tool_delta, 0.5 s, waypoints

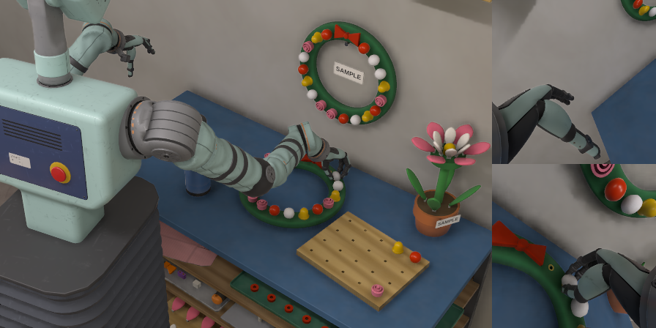R 252 1291 1551, 14 99 -4, 89 -11 44, 13, tips 13 26 104, 21 52 105, 4 51 105. L -294 1051 1756, 14 97 22, -53 26 -81, 81, tips 13 10 103, 18 -89 104, 3 -90 105. Base. Camera 2021, 0 63 78, 100 0 0

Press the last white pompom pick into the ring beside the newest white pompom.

R501500504500500500487t505538479i496480491m501480489 L499500500500500500500 B500500500
